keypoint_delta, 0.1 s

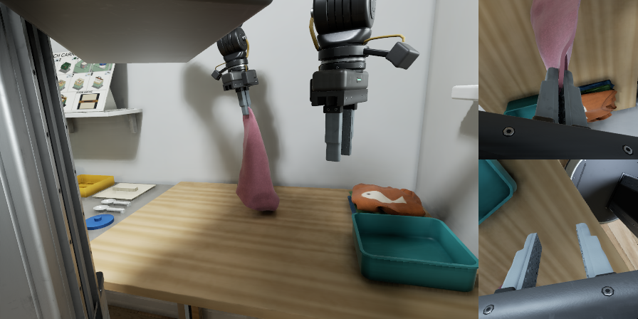R 155 96 428, 0 100 0, -63 0 -77, 39. L 21 56 876, 17 98 -4, 71 -9 70, 3. Base. Camera 388, -1 24 97, 100 5 0

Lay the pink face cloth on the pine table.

R501499501 L507499499497501495503500501 B500500507
